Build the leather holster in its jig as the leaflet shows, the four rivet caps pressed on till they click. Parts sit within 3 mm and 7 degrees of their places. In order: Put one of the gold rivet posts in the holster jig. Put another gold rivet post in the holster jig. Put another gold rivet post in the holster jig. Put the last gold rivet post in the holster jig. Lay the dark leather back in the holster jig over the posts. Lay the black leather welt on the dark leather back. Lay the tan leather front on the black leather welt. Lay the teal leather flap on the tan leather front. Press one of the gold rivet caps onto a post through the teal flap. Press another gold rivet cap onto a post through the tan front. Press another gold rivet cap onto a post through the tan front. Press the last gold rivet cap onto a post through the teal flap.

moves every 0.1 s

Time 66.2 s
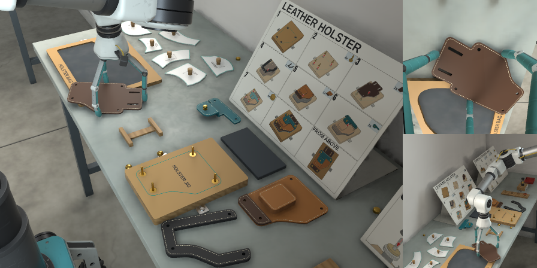C540 R444672494495600508400495499138t500426700i566538699m435537700e485567414

R499491501i484492502
R499488500
R499485500
R499484500
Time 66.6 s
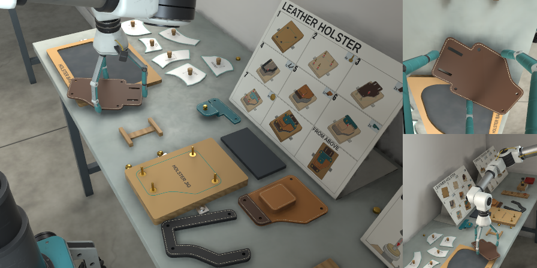C540 R444668494495600508400495499138t500426700i566538699m434537700e486566414

R498485500
R499489500t500508501i484493502m515495502
hold
R499497500
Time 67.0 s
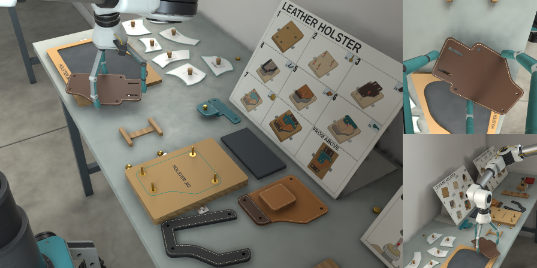C540 R444665494496600508400496499138t500426700i566538699m434538700e487563414

hold
hold
R500494498500499500500
R504489494499498500500t500507501i484494502
R513484483499496499500e513485486
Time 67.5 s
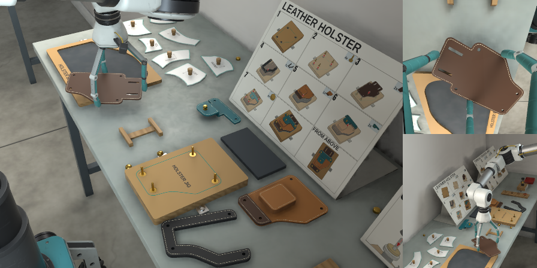C540 R445663492495600508400496498138t500426700i566538699m434538700e488563413

R522484472499494499500
R531487460499492498500
R537491453498490498500
R540495449497490498500
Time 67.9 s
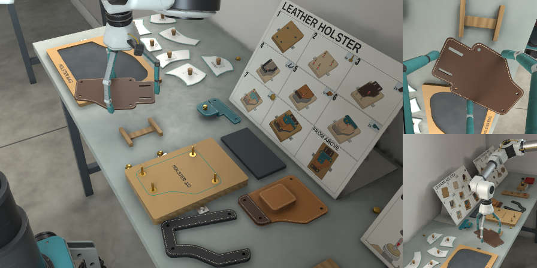C540 R456659479497600506401498488138t500426700i566538699m434538700e495557402

R540497449497490498500
R540498449497490498500
R540498449498489498500e515485449
R541499448497489498500i483494502m516494502
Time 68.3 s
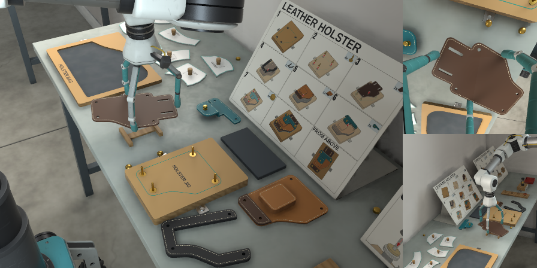C540 R470659461499600504403500476138t500426700i566538699m434538700e501553385

R541498449497490498500
R540499449497490498500
R540499449497490498500t500506501i484495502m516495502
R541499449497490498500
